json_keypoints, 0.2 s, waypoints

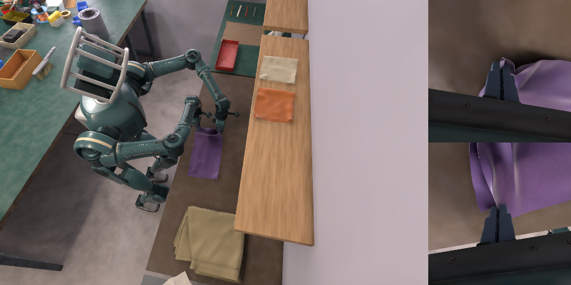R 380 153 812, 13 -9 -99, 4 -99 9, 2. L 500 163 810, -5 -6 -100, 4 -100 6, 2. Base. Camera 598 -609 1929, -9 52 -85, 99 17 0
{"right": {"points": [364.7, 163.2, 930.2, 379.3, 163.8, 810.6, 380.2, 141.7, 812.7]}, "left": {"points": [506.1, 170.6, 929.8, 500.6, 152.4, 810.8, 499.7, 174.5, 809.5]}, "base": [0.0, 0.0, 0.000]}

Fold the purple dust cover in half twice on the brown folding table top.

{"right": {"points": [364.9, 160.8, 933.4, 379.1, 161.6, 813.9, 379.9, 141.7, 815.5]}, "left": {"points": [506.7, 169.3, 932.8, 501.2, 152.2, 813.7, 500.3, 172.1, 812.6]}, "base": [0.1, 0.0, 0.000]}
